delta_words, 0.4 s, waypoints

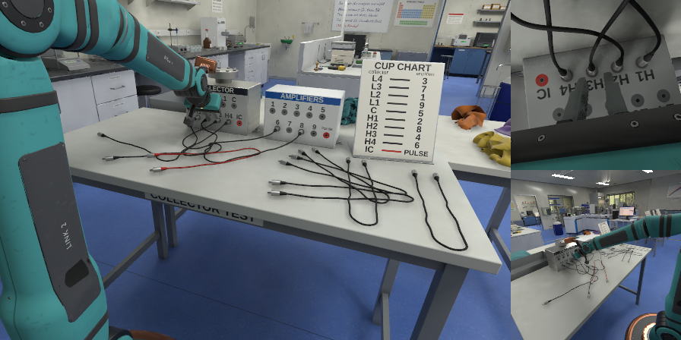R -142 288 1047, 17 62 76, -98 0 22, 23. Camera 364, 1 43 90, 100 -3 0

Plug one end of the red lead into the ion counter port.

R left 29 up 20 near 50 tipnear 5 ccw 28 open 4
